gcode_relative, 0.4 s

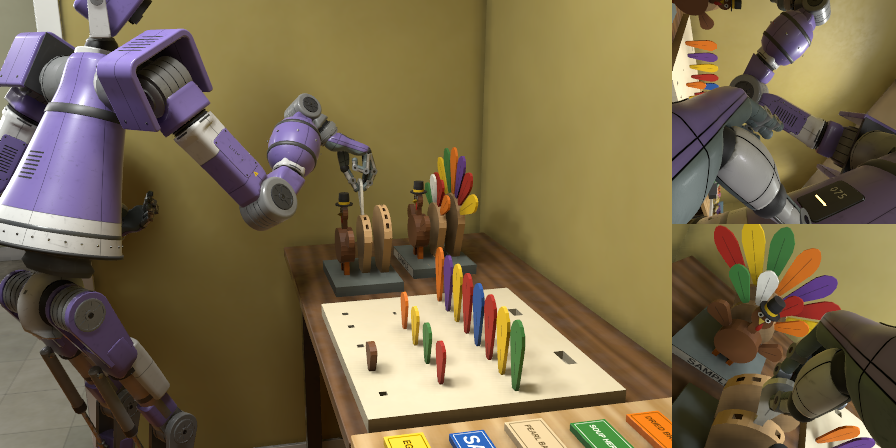R 492 -353 228, -1 -20 -98, 69 -71 14, 1, tips 15 39 125, 23 55 126, 6 56 125, -10 43 56. L 104 34 236, -57 -44 70, -57 82 5, 96, tips 15 12 123, 21 -106 124, 4 -106 125, -13 -107 122. Base. Camera -870 -1258 583, 78 56 -27, 58 -82 -3

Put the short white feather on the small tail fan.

T1 G91 G1 X-2.8 Y-2.8 Z-10.3 A0.0 B0.0 C0.0 S0.0
T1 M100 (index) 0.8 1.4 0.5
